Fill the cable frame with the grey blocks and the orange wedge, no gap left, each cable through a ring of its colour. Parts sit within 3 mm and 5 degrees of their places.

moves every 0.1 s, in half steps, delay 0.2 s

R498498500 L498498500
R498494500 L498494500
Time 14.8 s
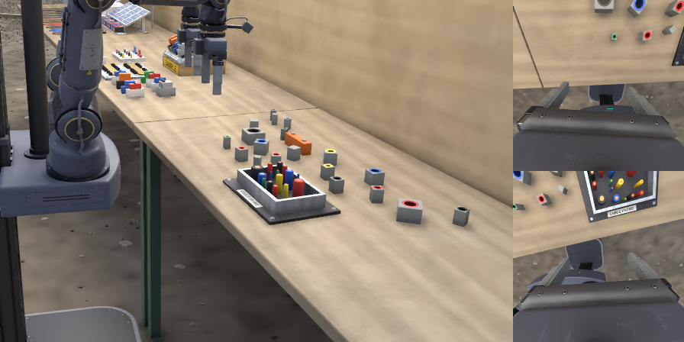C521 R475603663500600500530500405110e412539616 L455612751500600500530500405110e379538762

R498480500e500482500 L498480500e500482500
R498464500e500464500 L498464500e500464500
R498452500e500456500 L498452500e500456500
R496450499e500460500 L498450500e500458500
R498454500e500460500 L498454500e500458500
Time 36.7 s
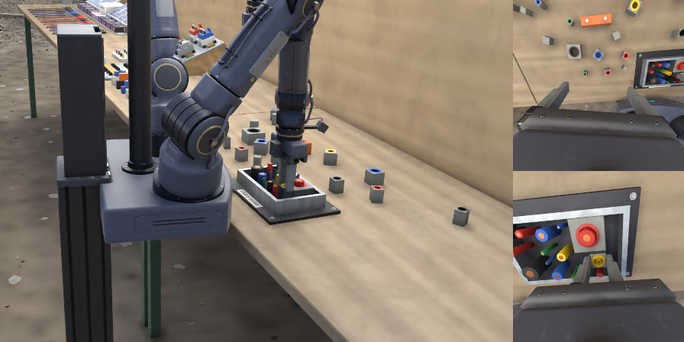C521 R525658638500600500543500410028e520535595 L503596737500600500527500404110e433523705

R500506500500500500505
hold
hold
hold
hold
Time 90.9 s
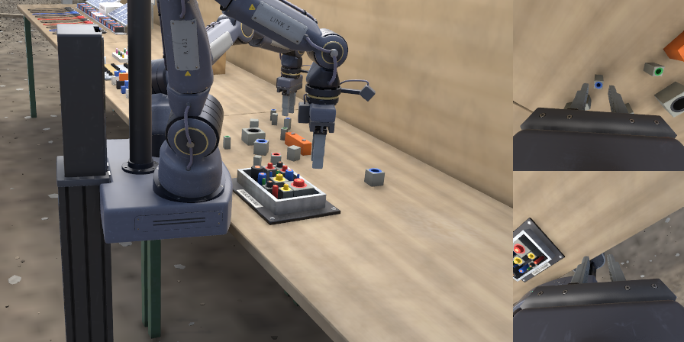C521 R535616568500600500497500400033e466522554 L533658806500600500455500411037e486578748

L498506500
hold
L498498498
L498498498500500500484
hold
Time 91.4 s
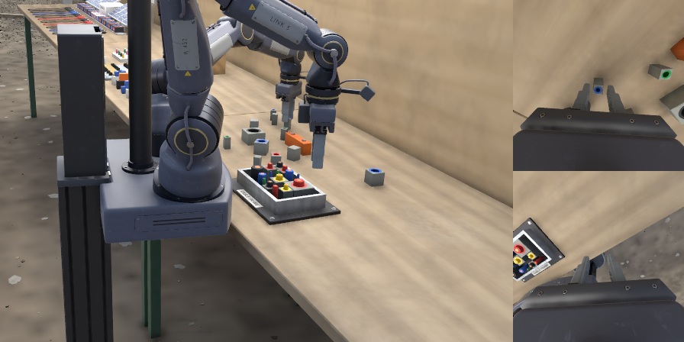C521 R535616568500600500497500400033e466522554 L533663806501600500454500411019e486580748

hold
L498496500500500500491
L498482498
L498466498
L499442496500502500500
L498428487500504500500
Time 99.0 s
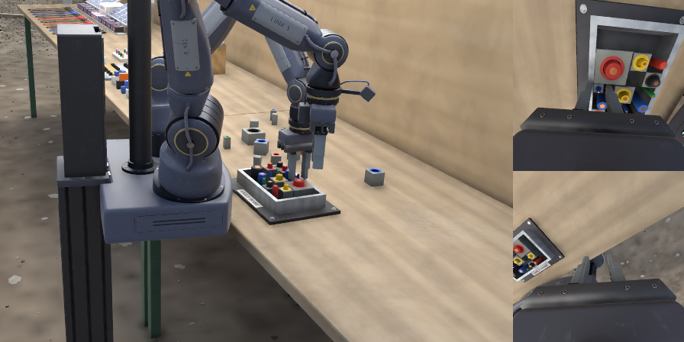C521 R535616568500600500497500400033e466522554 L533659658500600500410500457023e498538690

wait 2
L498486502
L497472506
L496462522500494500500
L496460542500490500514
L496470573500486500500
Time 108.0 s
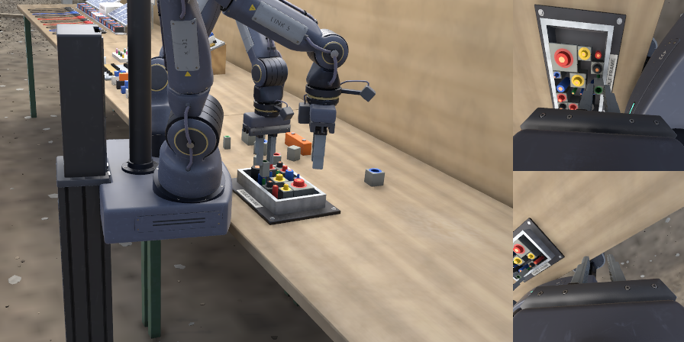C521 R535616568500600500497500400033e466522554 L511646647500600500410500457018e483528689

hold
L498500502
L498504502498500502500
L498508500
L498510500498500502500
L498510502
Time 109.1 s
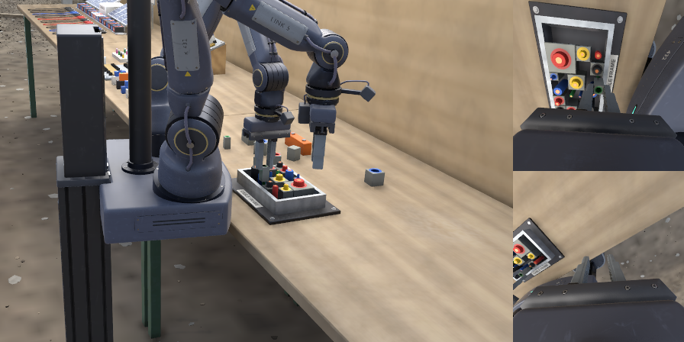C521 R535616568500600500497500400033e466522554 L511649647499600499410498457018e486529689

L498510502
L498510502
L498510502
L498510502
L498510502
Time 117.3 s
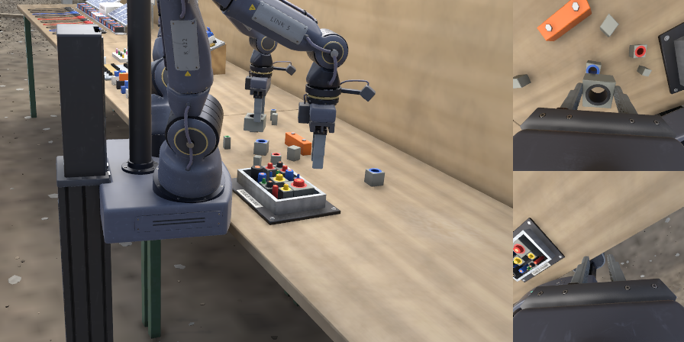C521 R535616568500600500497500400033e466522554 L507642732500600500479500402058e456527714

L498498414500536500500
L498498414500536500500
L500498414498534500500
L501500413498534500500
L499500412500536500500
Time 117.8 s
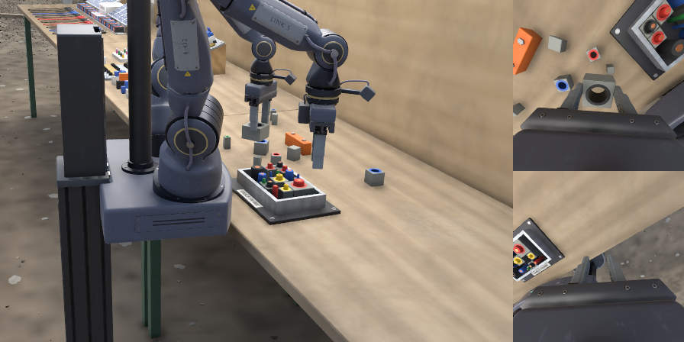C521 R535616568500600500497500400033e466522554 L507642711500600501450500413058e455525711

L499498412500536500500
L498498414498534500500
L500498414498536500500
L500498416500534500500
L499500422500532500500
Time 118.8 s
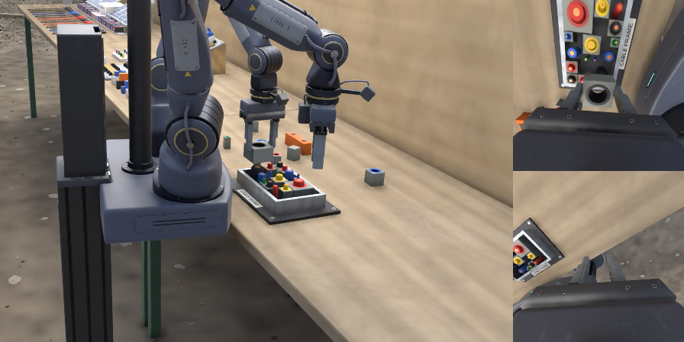C521 R535616568500600500497500400033e466522554 L508644666500600500410500457058e472526702

L498506500
hold
hold
hold
hold
hold
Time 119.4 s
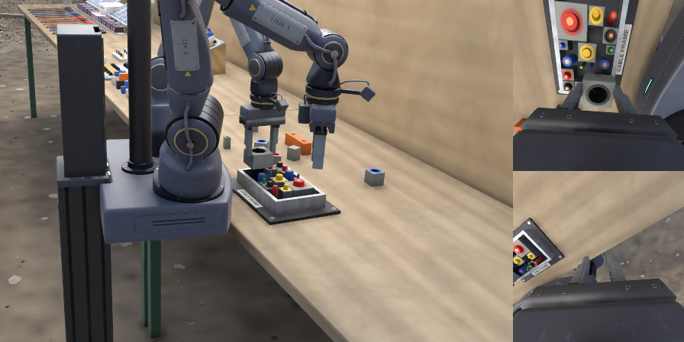C521 R535616568500600500497500400033e466522554 L508646664500600500410500457058e474526701

hold
L498500502
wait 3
L498500502
L498504502
L496508501
L496508501
L498508500
L498510500
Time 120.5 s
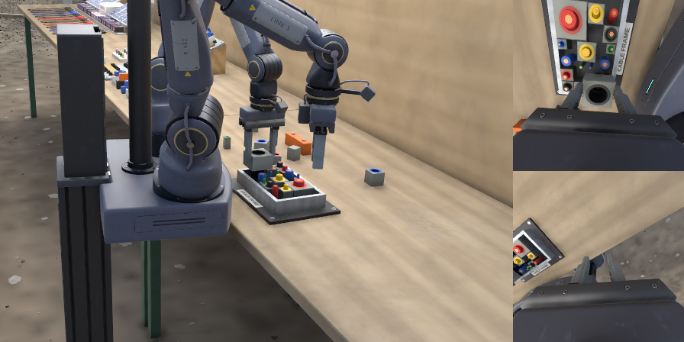C521 R535616568500600500497500400033e466522554 L508648665500600500410500457058e476527700

L498510500
L498510502
L498508502
L498508502
L498510500
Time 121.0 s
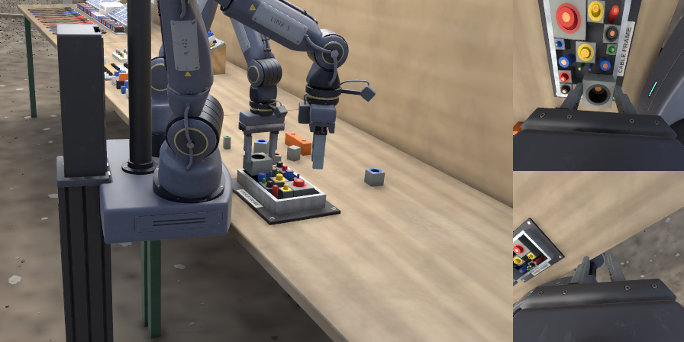C521 R535616568500600500497500400033e466522554 L508650665500600500410500457058e478528699

L498510500
L498508502
L498508502
L498510500
L498510500
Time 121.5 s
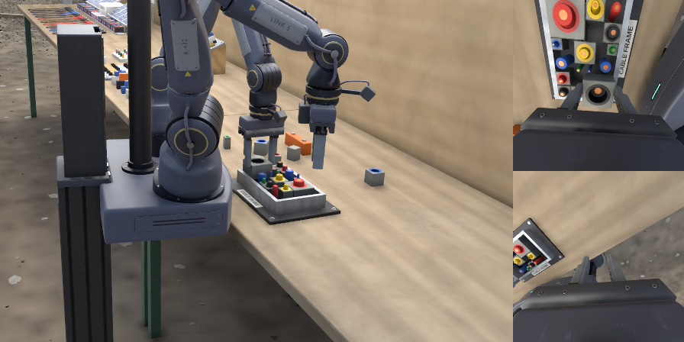C521 R535616568500600500497500400033e466522554 L508653665500600500410500457058e481529698

L498510502
L498508502
L498508500
L498510500
L498510502
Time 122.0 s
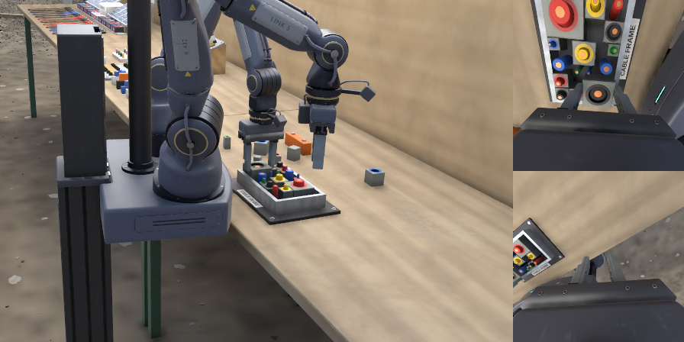C521 R535616568500600500497500400033e466522554 L508656665500600500410500457058e484530697

L498508502
L498508500500500500510
L498506500500500500505
hold
hold
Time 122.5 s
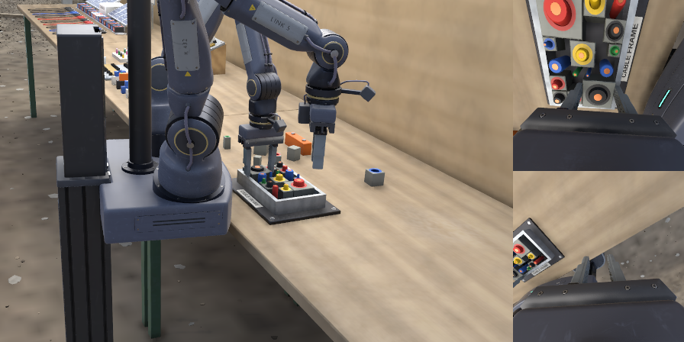C521 R535616568500600500497500400033e466522554 L508659665500600500410500457058e487531695

L498498502
hold
hold
hold
L498486500
L502472500
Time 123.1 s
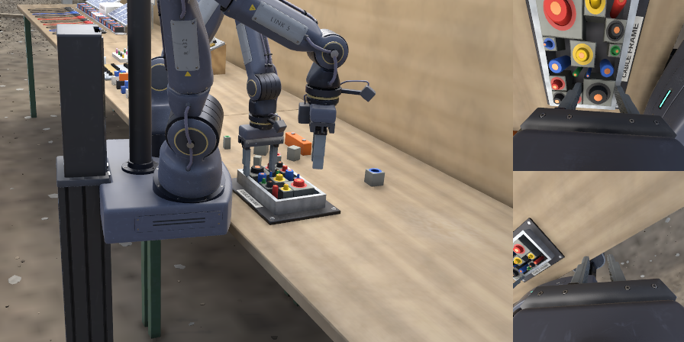C521 R535616568500600500497500400033e466522554 L508659665500600500410500457063e487531695

L517462505
L537460511500500500494
L564470518
L587482523500502500500
L595494527
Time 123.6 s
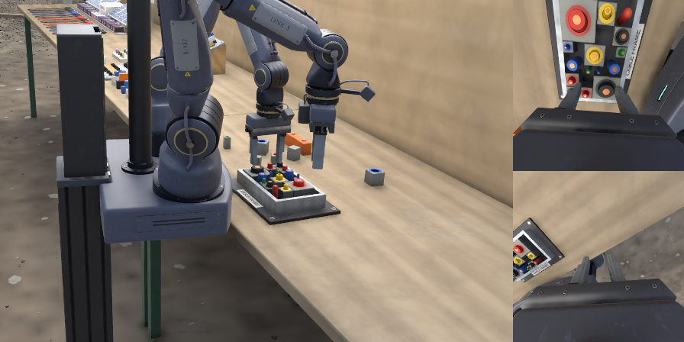C521 R535616568500600500497500400033e466522554 L517650667500600500410500457063e482530701

L599498527
L599498527500502498500
L597498527
L599498527500502498500
L595500525
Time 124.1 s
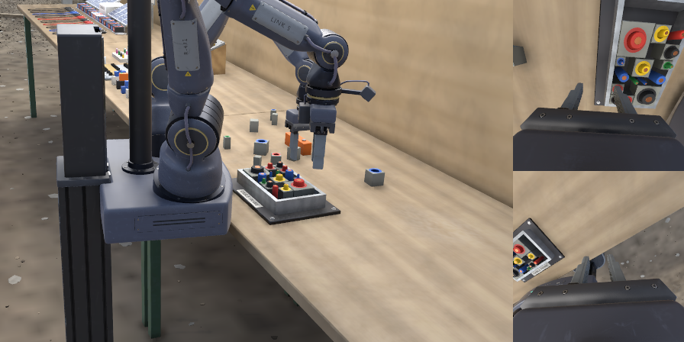C521 R535616568500600500497500400033e466522554 L544650674500600500409499459057e494539704

L595500525500502498500
L597500527
L597500527
L595504525500502498500
L585512523
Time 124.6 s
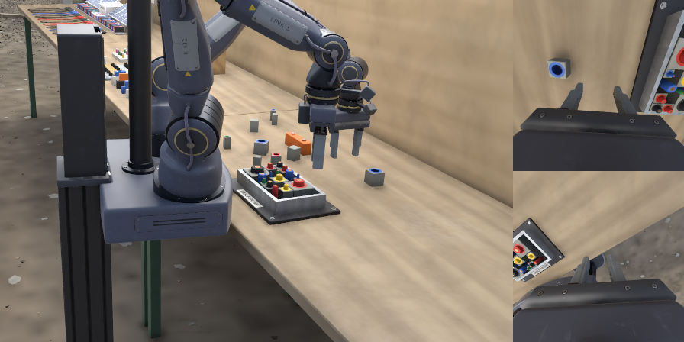C521 R535616568500600500497500400033e466522554 L568650681500600500408499460057e504549705

L571520520
L550524516
L531526510
L513522505
L504514501
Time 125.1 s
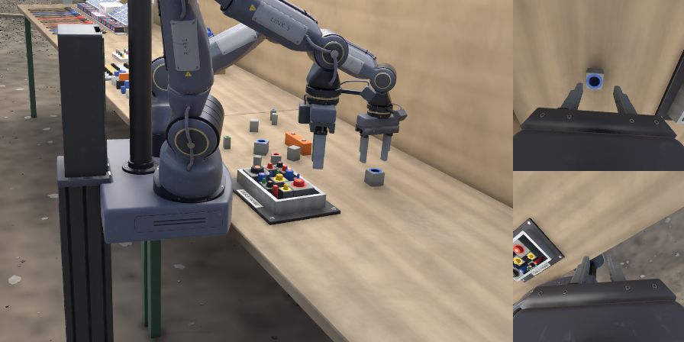C521 R535616568500600500497500400033e466522554 L588656686500600500408500461057e517567701

hold
L498500500500502500500
hold
L498500502500500500500
hold
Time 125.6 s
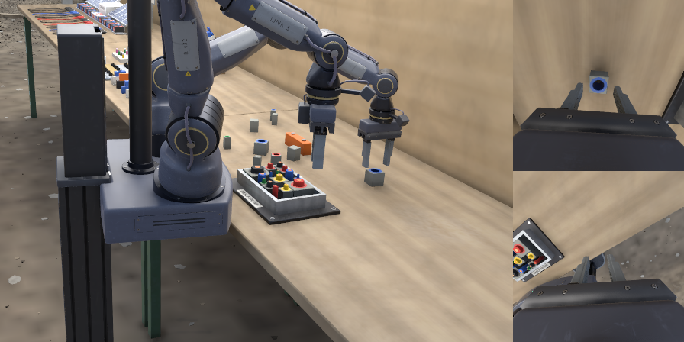C521 R535616568500600500497500400033e466522554 L589658686500600500408500461057e518568701

hold
L498516500
L498532500500500500476
L498526500
L498508500
L498500500
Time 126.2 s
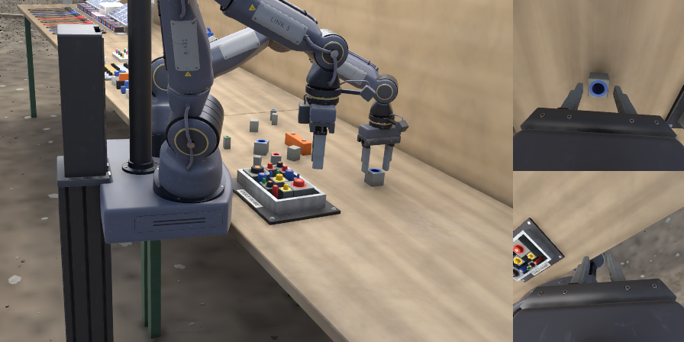C521 R535616568500600500497500400033e466522554 L589662686500600500408500461057e519570701

hold
L498498500500500498490
L498498500500500498490
L498496502500500500490
L498484502
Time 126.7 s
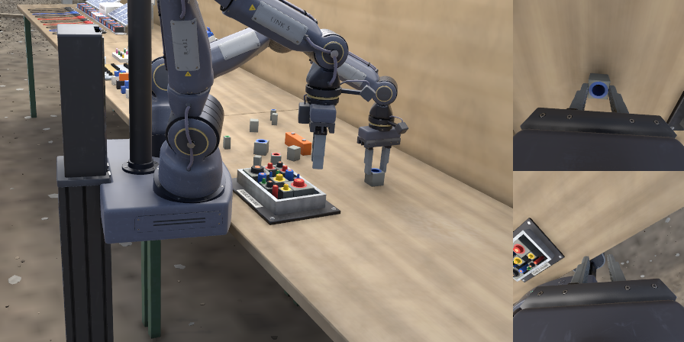C521 R535616568500600500497500400033e466522554 L589663686501600500408501461038e519571701

L496468499
L496446499
L490430498
L465428489500498500500
L441434478
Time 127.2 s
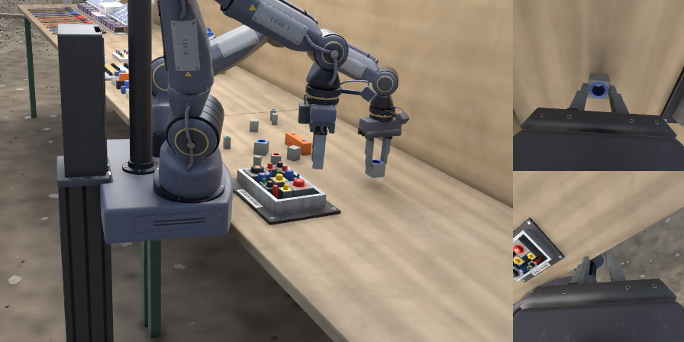C521 R535616568500600500497500400033e466522554 L589654686500600500408500461038e518567701

L420454470500498500500
L409476466
L403492467500498502500e451448511
L403498465
L405500465500498502500
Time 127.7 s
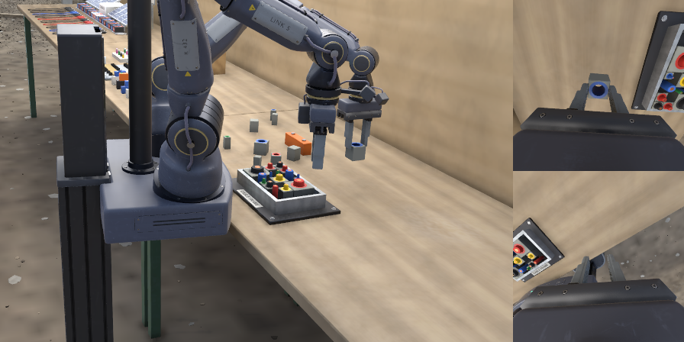C521 R535616568500600500497500400033e466522554 L568642678501600500409501459038e503547703

L403498465500498500500
L403498467500498500500
L406498468
L414502469500498502500
L426504473
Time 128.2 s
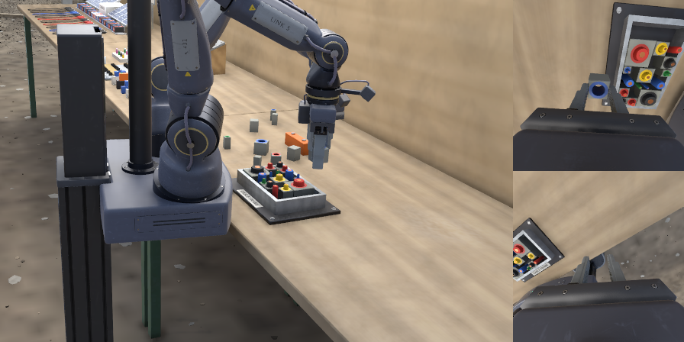C521 R535616568500600500497500400033e466522554 L544642669501600501409501458038e492537702

L443506481
L456510485
L475512491
L491510496
L498506500
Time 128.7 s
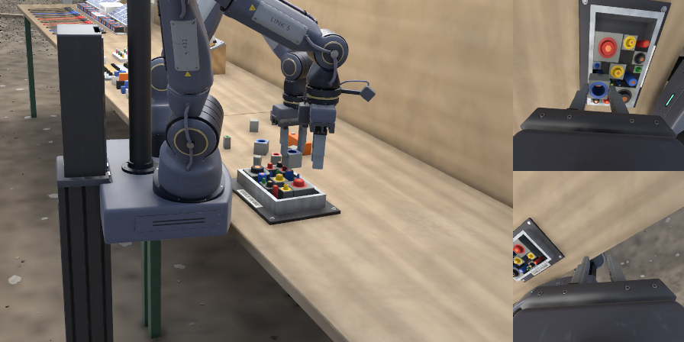C521 R535616568500600500497500400033e466522554 L528645663500600501410500457038e485532700

hold
hold
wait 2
L498502502
L498506502498498500500
L498508502
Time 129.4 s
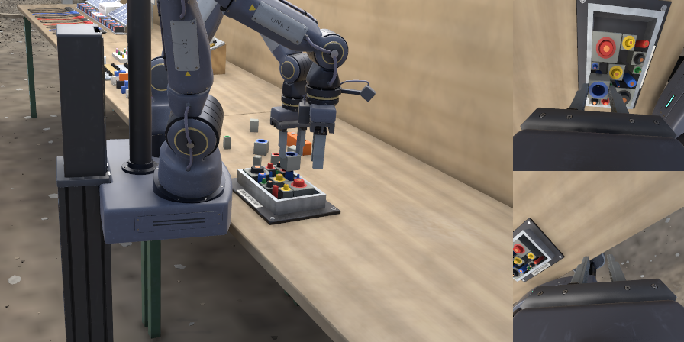C521 R535616568500600500497500400033e466522554 L528646663500600501410500457038e486532700

L498508502
L498508502
L498508500
L498508500
L498508502
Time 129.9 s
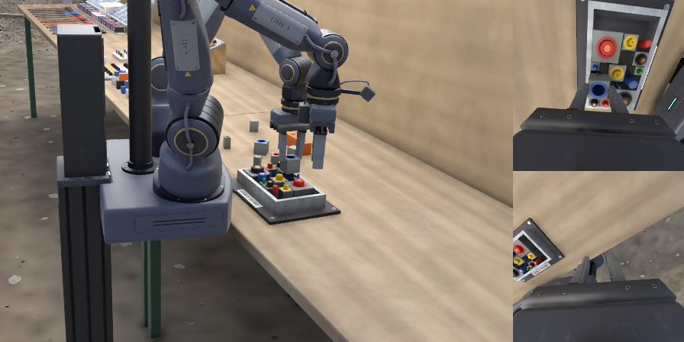C521 R535616568500600500497500400033e466522554 L528648663500600500410500456038e487533700

L498508502
L498510500
L498510500
L498508502
L498508502
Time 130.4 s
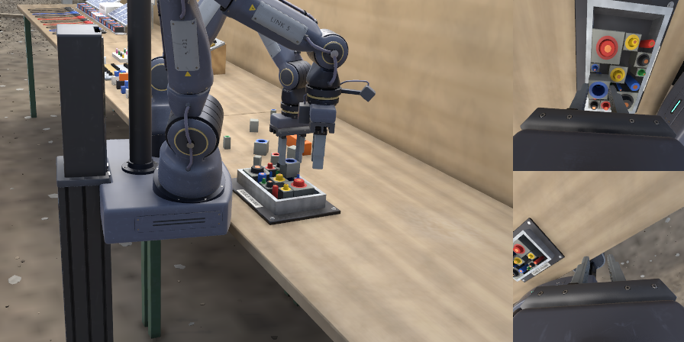C521 R535616568500600500497500400033e466522554 L528651663500600500410500456038e489534699

L498508500
L498508500
L498510500
L498508502500500500510
L498504502500500500505
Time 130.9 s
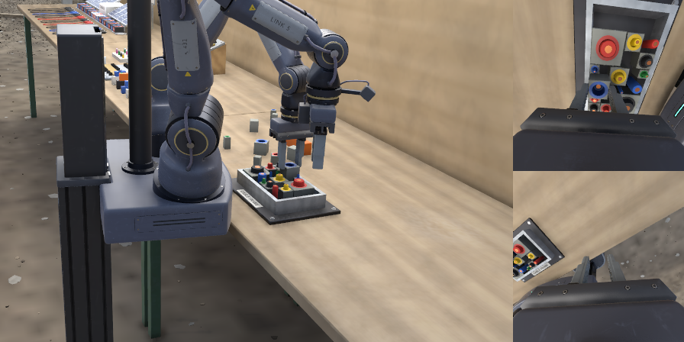C521 R535616568500600500497500400033e466522554 L528653663500600500410500456038e491535698

hold
hold
hold
hold
hold
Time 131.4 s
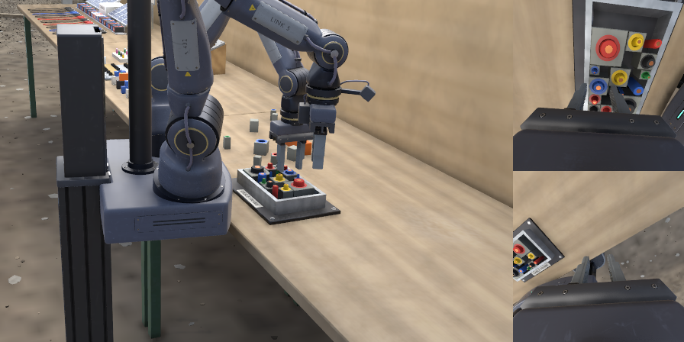C521 R535616568500600500497500400033e466522554 L528655663500600500410500457043e492536698

L497490506500502500500
L495480513500506500504
L494478533500510500500
L490480553500514498500
L486486575500518498500
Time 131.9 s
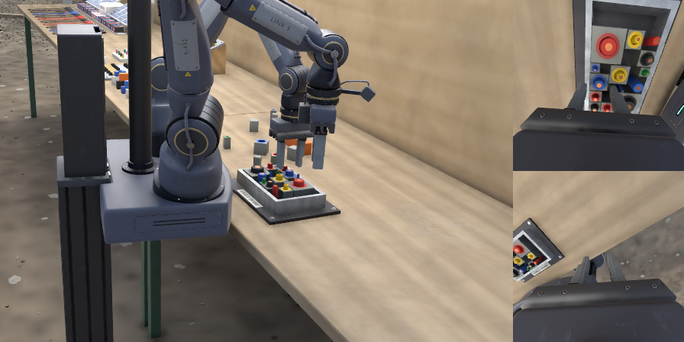C521 R535616568500600500497500400033e466522554 L528653665500600500409500458043e490535699

L485490587500522500500
L484496591500522502500
L484498593500522500500
L484502591502524498500
L485506587502522500500
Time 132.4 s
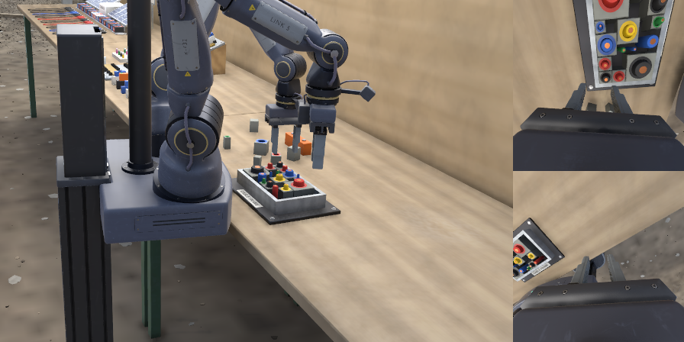C521 R535616568500600500497500400033e466522554 L525650685500600499403500475047e479533711

L487514579500520500500
L489520565500518500500
L491526547502514500500
L493526527502508498500
L496520511
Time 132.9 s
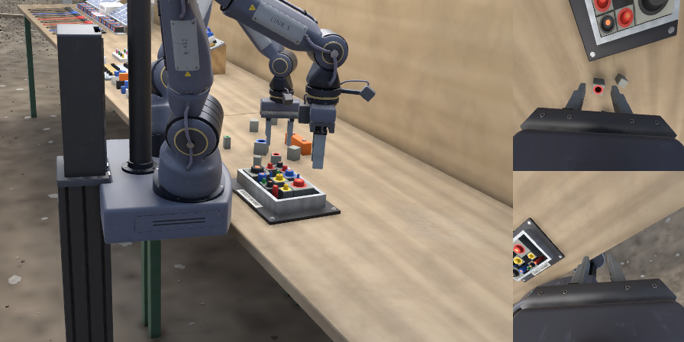C521 R535616568500600500497500400033e466522554 L521654708500600500400500496047e472535722

L497512504500500500500
L498506500
hold
hold
hold
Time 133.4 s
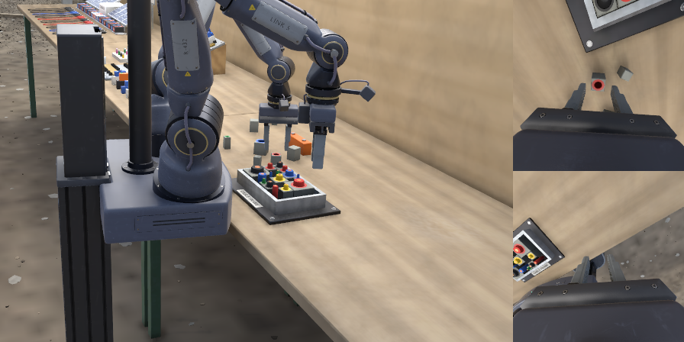C521 R535616568500600500497500400033e466522554 L520658711500600500400500498047e474537723

hold
L500516498
L500532498500500500476
L500526500
L498510500
hold
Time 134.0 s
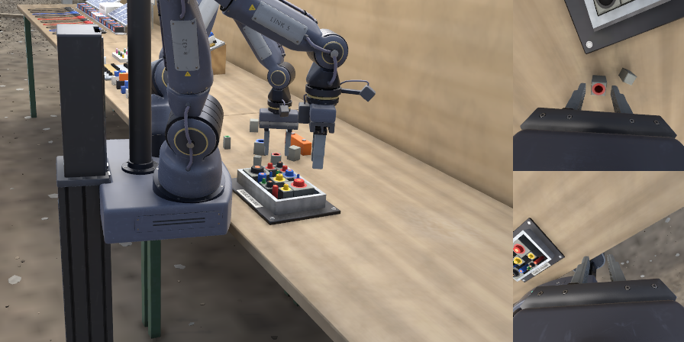C521 R535616568500600500497500400033e466522554 L521663711500600500400500498047e478540724

hold
L498498500500500500488
hold
L498496500500500500490
L498484500
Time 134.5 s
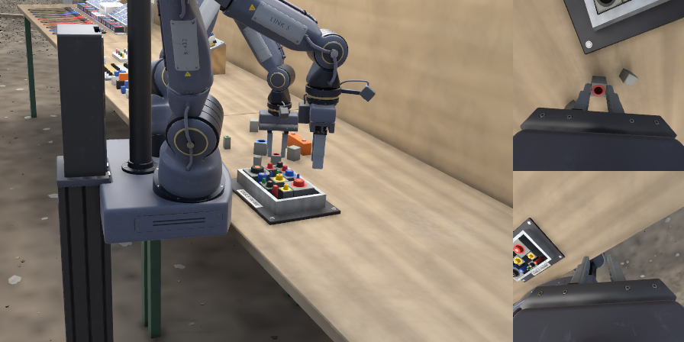C521 R535616568500600500497500400033e466522554 L521663711500600500400500498028e478540724

L498468500
L498448498500498498500
L498432491500496500500
L496428467500492500500
L496434438500486500500
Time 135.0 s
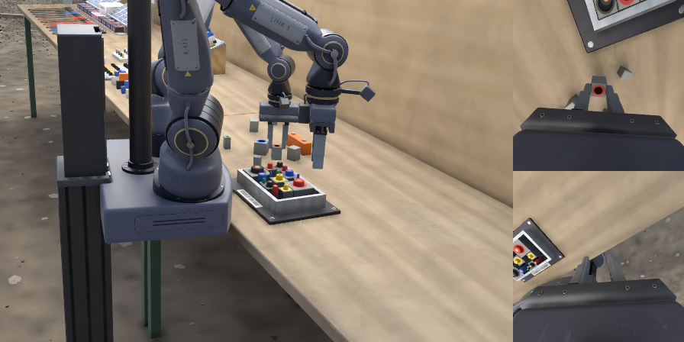C521 R535616568500600500497500400033e466522554 L521652710500600500400500496028e470534721

L496456416500484500500
L496478405500484500500
L495492399500484500500
L493498401498486500500
L493500401498486500500
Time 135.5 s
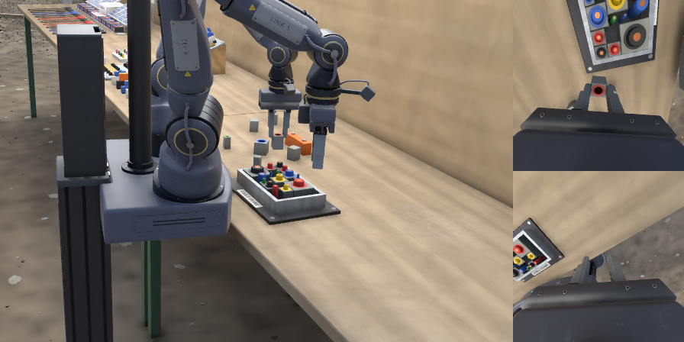C521 R535616568500600500497500400033e466522554 L520642690500600501401501484028e468529714

L495500401498484500500
L495500401500484500500
L495498399500484500500
L494498397498484500500
L494500403498484500500
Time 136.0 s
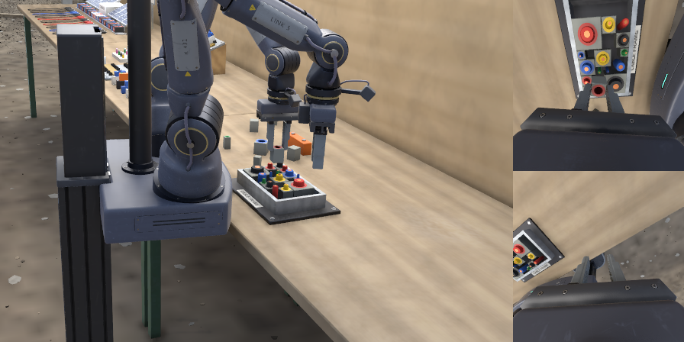C521 R535616568500600500497500400033e466522554 L519642660500600501405501468028e480529700

L494502413498486500500
L494504424500488500500
L495506442
L496510458498496500500
L496512479498498500500
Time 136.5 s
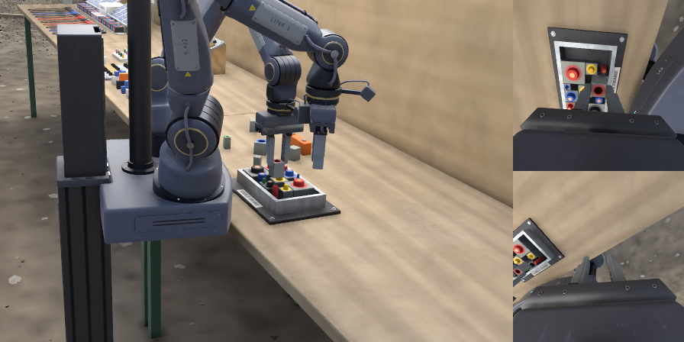C521 R535616567500600500497500400033e466522554 L518643638500600501409501458028e489531686

L497510495
L498506500
hold
hold
hold
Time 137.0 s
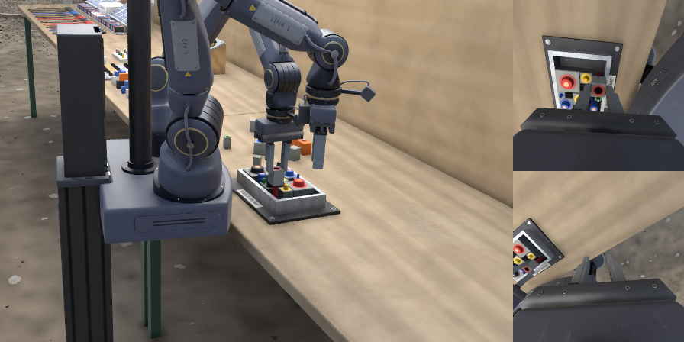C521 R535616568500600500497500400033e466522554 L518646635500600500410500457028e491532683

hold
L497500504
L497502504
L497504504
L498508502
L498510502
L496510499
L496510499
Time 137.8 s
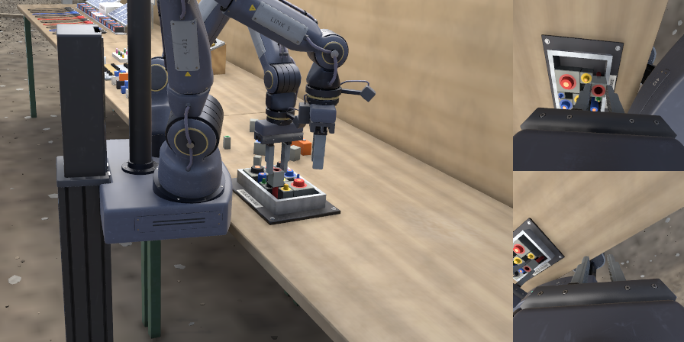C521 R535616568500600500497500400033e466522554 L518647635500600500410500457028e492532682

L498510502
L498508502
L498508502
L498510502
L498510502
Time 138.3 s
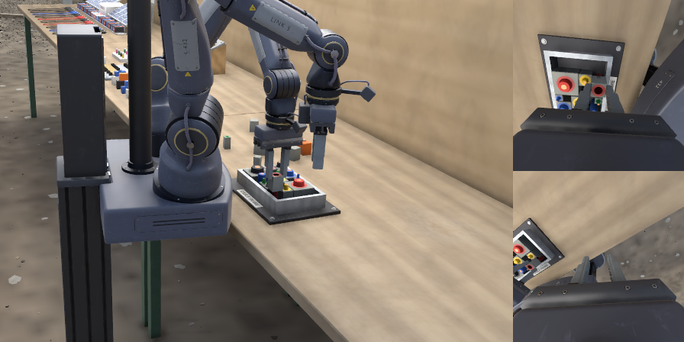C521 R535616568500600500497500400033e466522554 L518650635500600500410500457028e493533681

L498510502
L498510502
L498510502
L498508502
L498508502500500500510
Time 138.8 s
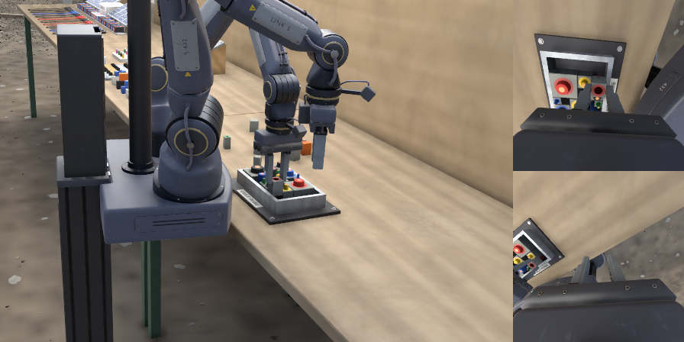C521 R535616568500600500497500400033e466522554 L518653635500600500410500457028e495535680

L498506502500500500505
hold
hold
hold
hold
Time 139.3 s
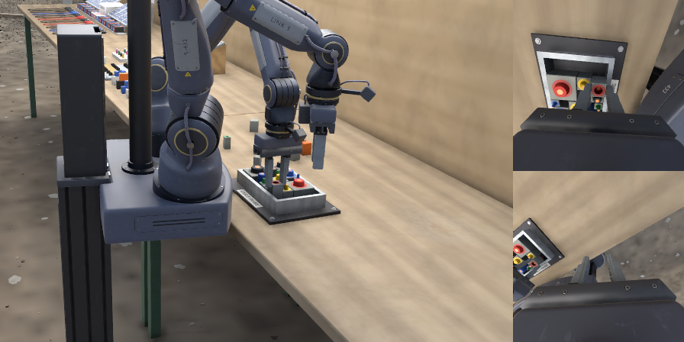C521 R535616568500600500497500400033e466522554 L518655635500600500410500457028e496535679

hold
hold
hold
hold
hold
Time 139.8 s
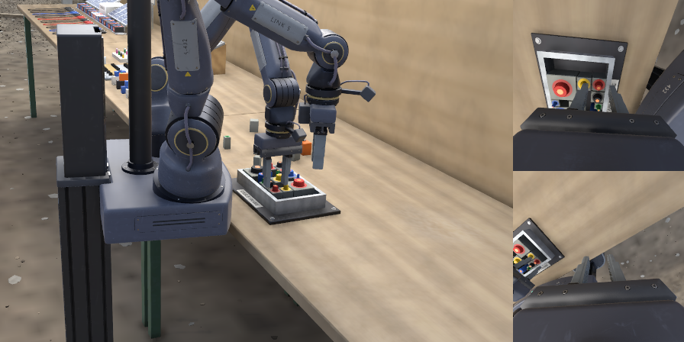C521 R535616568500600500497500400033e466522554 L518655635500600500410500457035e496535679

hold
L497488507500498500500
L497478518500494500524
L494476542500488500500
L493480566500482500500
L491486588500478500500
